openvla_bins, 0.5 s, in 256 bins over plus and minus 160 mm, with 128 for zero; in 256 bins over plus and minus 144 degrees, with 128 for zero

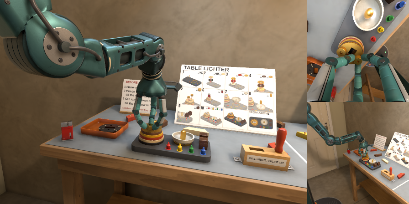R -10 71 609, -5 98 18, -18 17 -97, 20, tips 0 -18 152, 16 9 153, -16 9 153. Base. Camera 300, 4 -97 -24

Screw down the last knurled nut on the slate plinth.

128 127 127 130 82 116 47 128 125 128 130 130 128 126 130 128 128 128 128
